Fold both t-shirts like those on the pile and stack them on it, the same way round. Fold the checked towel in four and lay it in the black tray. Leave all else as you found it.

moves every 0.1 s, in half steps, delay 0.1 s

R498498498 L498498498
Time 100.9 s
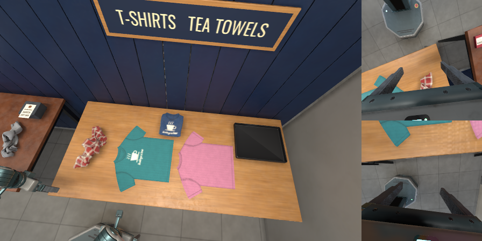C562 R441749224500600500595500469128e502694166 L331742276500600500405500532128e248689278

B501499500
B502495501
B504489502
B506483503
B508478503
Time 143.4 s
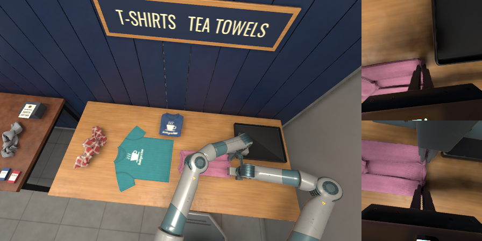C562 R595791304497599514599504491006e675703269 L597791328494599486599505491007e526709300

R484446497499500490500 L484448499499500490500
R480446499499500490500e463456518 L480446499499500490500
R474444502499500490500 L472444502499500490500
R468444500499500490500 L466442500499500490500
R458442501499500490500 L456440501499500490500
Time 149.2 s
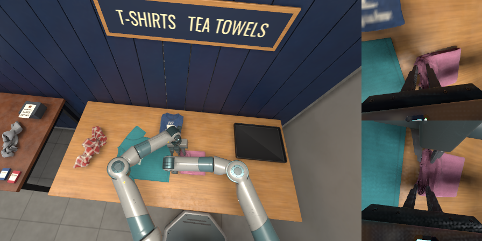C562 R509787310523597512597478491028e577707289 L512787335520597484597479491029e434709291

R466500502501500524500 L466500500503500522500
R466498502501500522500 L466498500501500522500
R468498502501500522500 L466498502501500522500
R472500500501500522500 L472498502501500522500
R480498499503500520500 L480496501503500520500
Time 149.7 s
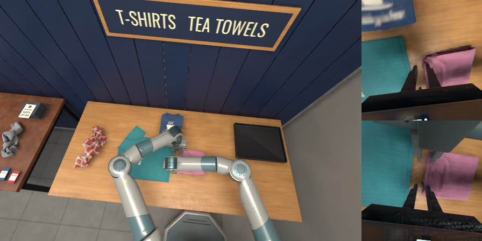C562 R503787311509599513599492491028e580709290 L505787335506599485599492491029e436706292

R490490499503500514500 L490490499
R496480498 L496480498500500508500
R502466500500500504500 L500466496
R504458498 L504458498
R504464498 L506464498
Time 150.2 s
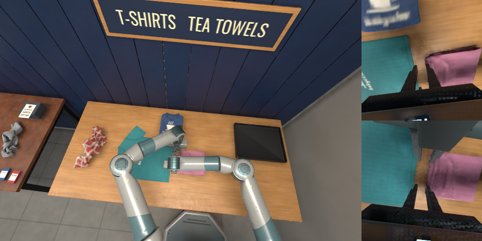C562 R501784311501599514600500491028e584708291 L503784335499599486600500491029e438703293

R504478496
hold
hold
hold
R505492488500516502503 L506492502500500500503
R509488477500532504500 L510488505
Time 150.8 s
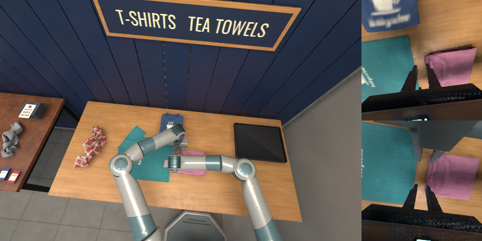C562 R501781311501599514600500491028e585706291 L503781335499599486600500491029e439701293

R512484471500544506500 L514484507
R514484469500548506500 L518484507
R516486469500548508500 L518484507
R516486469500548508500 L520486507
R518486471500548508500 L520486507
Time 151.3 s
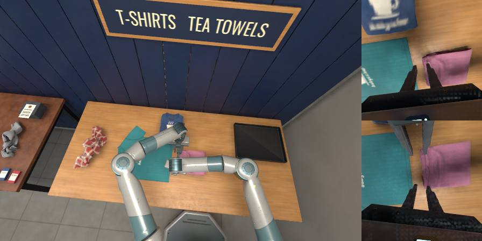C562 R504779306501599514592504462031e588704291 L506779337499599485600500491032e442699294

R518486471500550506500 L522486507
R520488475500550506500 L524488505
R523490477500550506500 L524490503
R525492480500548506500 L526492502
R525494482500548506500 L526492500
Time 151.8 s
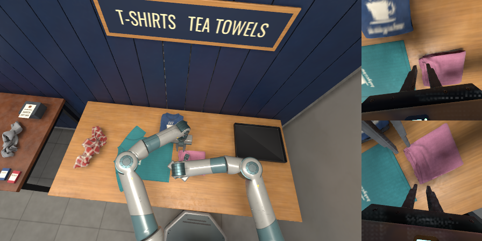C562 R507776301501599514573509432031e592702292 L511777339499599485600500491032e446699296

R527494484500548506500 L528494500
R529496486500550508503 L530496498500500500503
R531496488502550508500 L534496496
R535498488502550508500 L538496496
R539498490502550508500 L540496496
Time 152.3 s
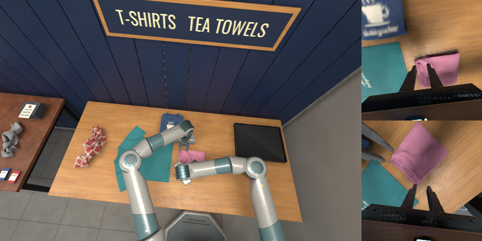C562 R513776298501599515545513412034e597701292 L516776339499599485600500491035e450698298

R541498489502550508500 L542496495498500500500
R543496489502550508500 L544498495e539500514
R543496489502550508500 L544498495e541496514
R545496489500550508500e540504502 L546498495
R545498489500550508503e540508502 L544496495500500500503
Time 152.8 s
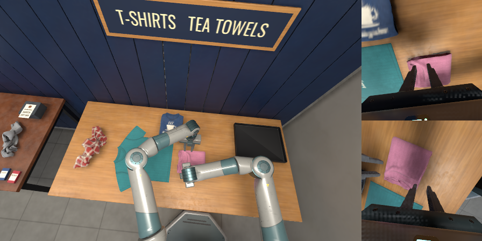C562 R521776297501599516511516402034e605700293 L525776338499599484600500491035e457698300

R545498489500550506500e540510502 L544496495
R544498491502550506500 L544496495498500500500
R542498491502550506500 L544498493
R540498492502550508500 L542498493
R538498492502550508500 L538498494
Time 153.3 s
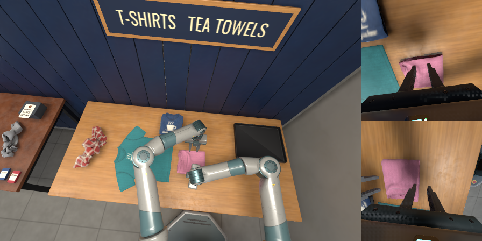C562 R529775295501599517476517404037e613700293 L533776338498599483600500491038e465698302

R534498494502550508500 L534498494498500500500
R532498496502550508500 L530498494
R528500498502550508500 L528500494
R528502502503550510500 L526502494
R526504504503550510500 L526504494
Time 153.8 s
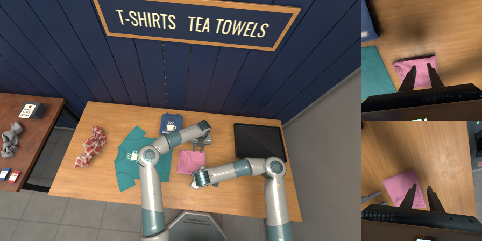C562 R535776294502598518446516417037e618701292 L539776337498598482600500491038e469698303

R526506506503550510500 L526506492
R527506510502550508500 L526506492
R527508512502550508500 L524508493
R525510517503550510500 L521510491
R525512518503550510500 L521512491
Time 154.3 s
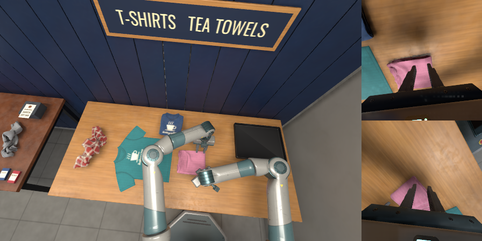C562 R541777297502598519418512445037e624703292 L545777336498598482600500491038e474699304

R523514521503550510500 L519512489
R524516525503550510500e520512497 L519514489
R522516527503550510500e520512497 L517514489
R520516529503550510500e520514497 L517516489
R518516529503550510500e518524499 L515516489
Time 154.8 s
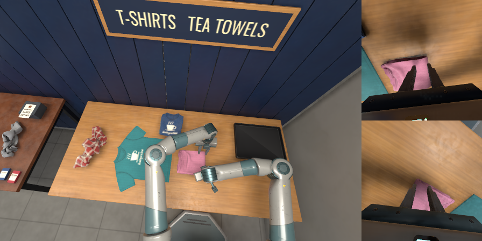C562 R546780302502598520403506477037e629706291 L549780334498598482600500491038e476701305

R518516529502550508500e516524499 L513518489
R518516529502546508500 L511516489
R511512521502534506500 L507514490
R507506512
hold
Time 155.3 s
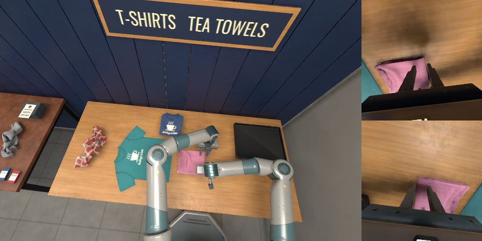C562 R549784308502598520400501508037e632709291 L551784333498598482600500491038e478703305

L502498498
hold
hold
hold
hold
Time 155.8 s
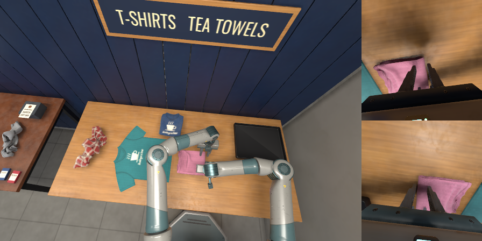C562 R549784308502598521400500509037e632710291 L551784333498598482600500491038e478703305

R498498498
hold
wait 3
R500510498500500504500 L498510498502500504500
R500522498500500506500 L498522496502500508500
R500532498501500510500 L498532496501500510500
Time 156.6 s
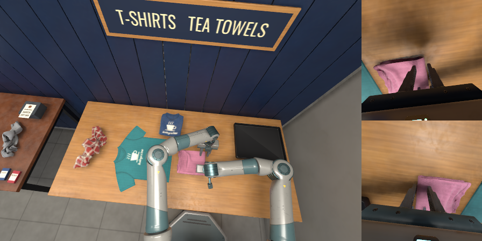C562 R548785308501598521400499509037e632710291 L551785333498598483600501491038e478703305

R500532498501500510500 L498532498501500510500
R500528498501500510500 L498528498501500510500
R500524496501500510500 L498522496501500510500
R500518496 L500518496
R500514498 L500514498
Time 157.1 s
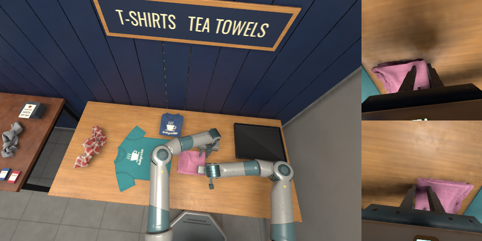C562 R548791308494598521401492509037e636717290 L551791332490598483599508491038e483705306

R500510498 L500510498
hold
hold
L498506498
R498506498500500500496 L496504498500500500496
R496506498 L494504498
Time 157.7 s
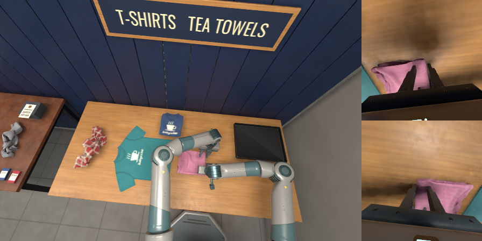C562 R548791308493597521401491509036e637717290 L551792332489598483599509491038e484706306

R496508498500500498494 L494504498500500498493
R494506498 L494506498
R494508498500500498495 L496506498500502498497
R494508498 L494506498
R494508498500500498495 L494506498500500500494
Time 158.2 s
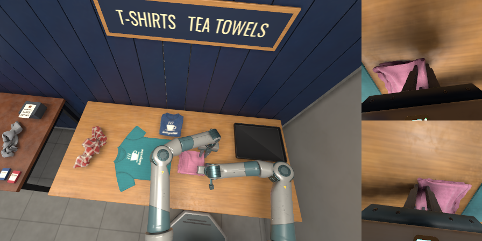C562 R547791308493597522401491509025e636718290 L550792333489598483599509491026e483706306

L492506498
R496508498498500498493 L492506500500500500493
R496508498 L492506500
R496508498500500498495 L494506500500500498494
R496508498500500498500
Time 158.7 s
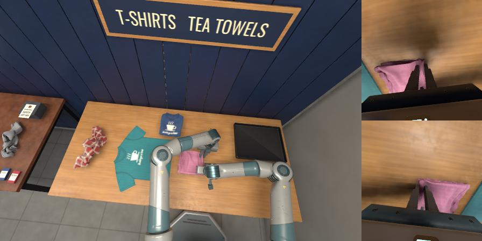C562 R546791308493597521401491509015e635717290 L549791333489598484599509491014e482706306

R496508498500500498493 L496508498500500498493
R498508498500500500493 L496508498500500500493
R498508498500500500495
R498508498498500500495
hold
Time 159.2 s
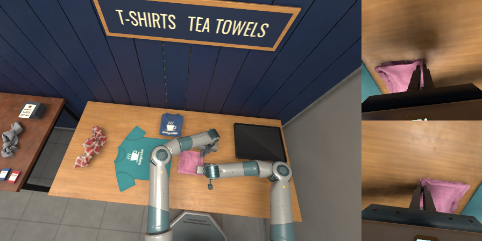C562 R546791308493597522401491509009e635717290 L548791333490598484599509491009e482705306

hold
hold
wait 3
R496498498500500498500 L494496498500500498500
R494486498500500496500 L494486498500500496500
R492474498500500494500 L492472498500500494500
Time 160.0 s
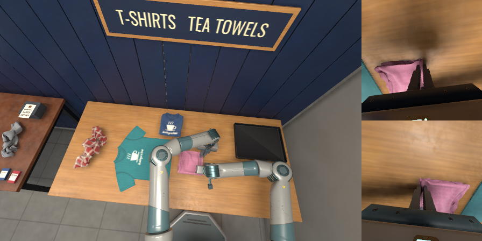C562 R546791308493597521401491509009e634717290 L548791333490598484599509491009e481705306

R490460497500500492500 L490462499500500494500
R486450497 L488448499500500494500
R482440497500500494500e470452504 L484440499500500494500
R478434499e466452504 L478434499e473466492
R474428502500500494500 L474430500500500496500
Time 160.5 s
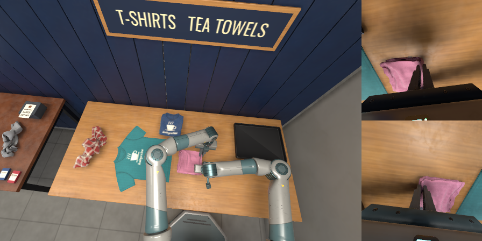C562 R543783308498598521401496509008e628709292 L546783333494598483599505491008e475701304

R472424502 L470422502500500496500
R472422500500500494500 L472420500500500494500
R478420499 L476420501
R482420499500500496500 L484420499498500496500
R492420498500496496500 L492422498498496496500
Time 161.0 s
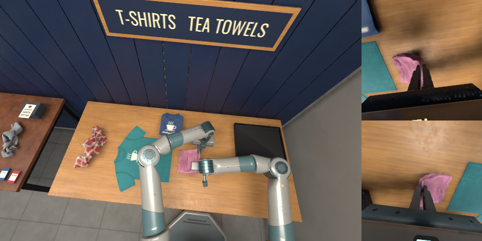C562 R538767309501598521400499509008e621699291 L540768333497599483600501491008e468692302

R500422500500492496500 L498422500500492496500
R506420500500490494500 L500422500500490496500
R510422499500488494500 L502420502500488496500
R512422501500488496500 L504422502500488496500
R516426503500488496500 L504424504500488496500
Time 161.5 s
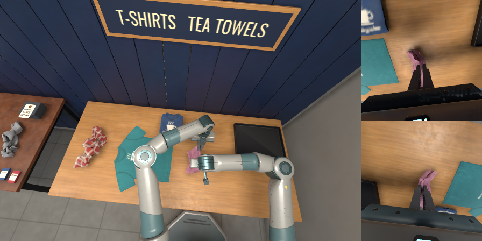C562 R538752309503598521400503504008e620689289 L539752334501598482600498497008e467685299

R518432505500488496500 L506432504500488496500
R522442505500486494500 L506440504500486494500
R524450507502478492500 L506452506502478492500
R529458508503470490500 L508458507503470490500
R537464516505462488500 L511464511505462490500
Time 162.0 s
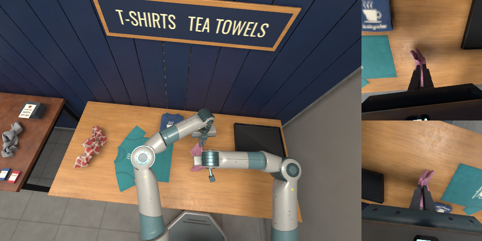C562 R541740310504598521400506495008e622683288 L540740335506598483600494506008e466681298

R543468519505460488500 L515466513505460488500
R552470525505458488500 L517468517505460488500e485484491
R556470529505460488500 L521470519505460488500
R560472534505460488500 L523472521505458488500
R562476536505460488500 L525476520505458488500
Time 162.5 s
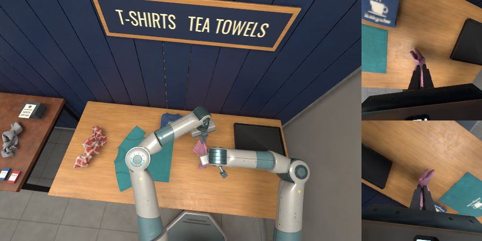C562 R551733316506596526407515466008e631680285 L543733339519598490593485534008e462676295

R562478538505458488500 L525478522505458488500
R563480540505458488500 L525480522505458488500
R561482540505458488500 L525482522507460486500
R557486541507460488500 L525484520507460488500
R553488541509458489500 L523488521509458487500
